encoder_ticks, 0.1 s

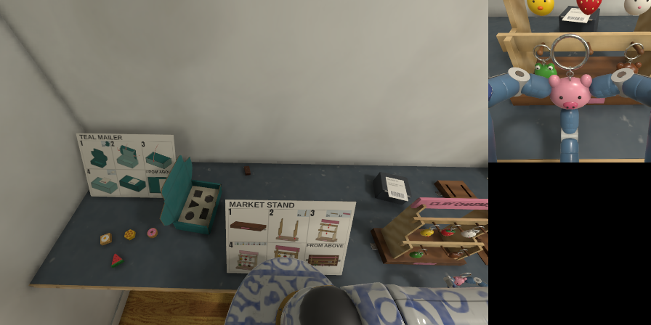R joints 85 73 -24 86 91 99 -38, 201 -483 891, 97 1 -24, -11 -86 -49, 31, tips 0 -26 133, 24 14 132, -15 8 133. Torso joints 584. Base. Head 2 48. Camera 19 155 1606, 67 2 -74, 4 -100 0
3017,2874,1778,3026,3079,3178,1621,31,0,-26,133,24,14,132,-15,8,133,584,0,0,2048,2071,2595

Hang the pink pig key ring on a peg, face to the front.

3016,2872,1777,3029,3078,3178,1620,16,0,-25,132,21,12,131,-12,7,131,584,-14,-21,2048,2071,2595
